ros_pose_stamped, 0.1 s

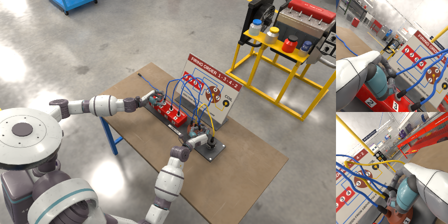R 885 -133 121, 69 66 -29, 69 -72 0, 1, tips 25 42 133, 30 71 135, 9 56 78. L 876 184 108, 58 -76 -29, -80 -61 0, 0, tips 25 -44 132, 29 -73 134, 9 -56 78. Base. Camera 173 -640 1369, 41 46 -79, 75 -66 0
right_pose: {position: {x: 0.8851, y: -0.1326, z: 0.1213}, orientation: {x: -0.743, y: -0.300, z: -0.555, w: 0.222}}
right_gripper: {position: 0.0007}
right_thumb: {thumb_x: 0.0246, thumb_y: 0.0423, thumb_z: 0.1327}
right_index: {index_x: 0.0304, index_y: 0.0708, index_z: 0.1349}
right_middle: {middle_x: 0.0088, middle_y: 0.0559, middle_z: 0.0785}
left_pose: {position: {x: 0.8764, y: 0.1836, z: 0.1082}, orientation: {x: 0.719, y: -0.356, z: 0.535, w: 0.265}}
left_gripper: {position: 0.0000}
left_thumb: {thumb_x: 0.0250, thumb_y: -0.0445, thumb_z: 0.1322}
left_index: {index_x: 0.0294, index_y: -0.0732, index_z: 0.1343}
left_middle: {middle_x: 0.0088, middle_y: -0.0558, middle_z: 0.0783}
base: {forward: 0.0000, left: 0.0000, turn_left: 0.000}

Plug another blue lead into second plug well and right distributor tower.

right_pose: {position: {x: 0.8958, y: -0.1230, z: 0.1171}, orientation: {x: -0.747, y: -0.301, z: -0.550, w: 0.221}}
right_gripper: {position: 0.0000}
right_thumb: {thumb_x: 0.0281, thumb_y: 0.0574, thumb_z: 0.1262}
right_index: {index_x: 0.0302, index_y: 0.0552, index_z: 0.1257}
right_middle: {middle_x: 0.0088, middle_y: 0.0554, middle_z: 0.0789}
left_pose: {position: {x: 0.8778, y: 0.1771, z: 0.1061}, orientation: {x: 0.720, y: -0.358, z: 0.533, w: 0.264}}
left_thumb: {thumb_x: 0.0282, thumb_y: -0.0586, thumb_z: 0.1260}
left_index: {index_x: 0.0303, index_y: -0.0584, index_z: 0.1255}
left_middle: {middle_x: 0.0088, middle_y: -0.0553, middle_z: 0.0786}
base: {forward: -0.0001, left: 0.0000, turn_left: 0.000}
